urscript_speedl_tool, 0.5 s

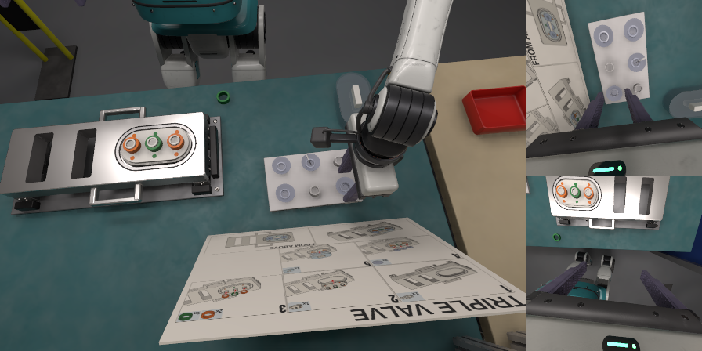R -400 357 461, 0 100 0, -100 0 2, 128. L 151 566 182, 0 100 0, -8 0 100, 50. Base. Camera 1476, -3 94 33, 100 4 0

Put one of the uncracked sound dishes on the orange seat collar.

speedl(in_tool([0.000, 0.000, 0.000, 0.00, 0.00, 0.00]), a=5) # right
rq_move(0) # right
speedl(in_tool([0.001, 0.000, 0.024, 0.00, 0.00, -0.02]), a=5) # left
rq_move(183) # left
set_base([0.000, 0.000, 0.000])
